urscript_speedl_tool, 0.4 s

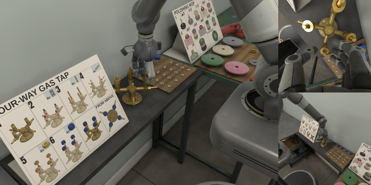R 25 607 903, 1 100 0, -31 0 95, 44, tips 0 -34 176, 30 31 178, 0 33 178, -30 31 178. Base. Camera 727, 0 61 79, 100 0 0

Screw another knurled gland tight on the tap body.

speedl(in_tool([0.000, 0.001, 0.005, 0.00, 0.00, -0.10]), a=5)
rq_move(182)
set_thumb([0.000, 0.000, 0.000])
set_index([0.000, 0.000, 0.000])
set_middle([0.000, 0.000, 0.000])
set_ring([0.000, 0.000, 0.000])
set_base([0.000, 0.000, 0.000])
